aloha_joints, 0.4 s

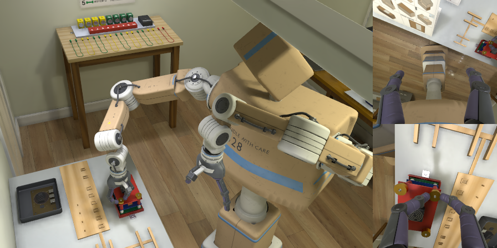R joints 52 59 -73 98 -75 -21 137, 315 -401 914, 0 0 -100, 97 -25 0, 19, tips 0 -18 145, 0 18 146. L joints 129 -12 -95 91 -75 38 -74, 284 -21 1233, 0 0 -100, 0 -100 0, 126, tips 0 75 146, 0 -74 147. Torso joints 662. Base. Camera 915 409 2095, -60 -50 -62, -67 74 5
[2.251, -0.208, -1.659, 1.583, -1.309, 0.657, -1.292, 1.00, 0.000, 0.075, 0.146, 0.000, -0.074, 0.147, 0.901, 1.034, -1.275, 1.709, -1.316, -0.364, 2.398, 0.15, 0.000, -0.018, 0.145, 0.000, 0.018, 0.146, 0.662, 0.000, 0.000, 0.000]

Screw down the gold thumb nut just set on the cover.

[2.251, -0.208, -1.659, 1.583, -1.309, 0.657, -1.291, 1.00, 0.000, 0.075, 0.146, 0.000, -0.074, 0.147, 0.885, 1.032, -1.249, 1.706, -1.327, -0.367, 2.586, 0.03, 0.000, -0.008, 0.142, 0.000, 0.001, 0.140, 0.662, 0.000, 0.000, 0.000]
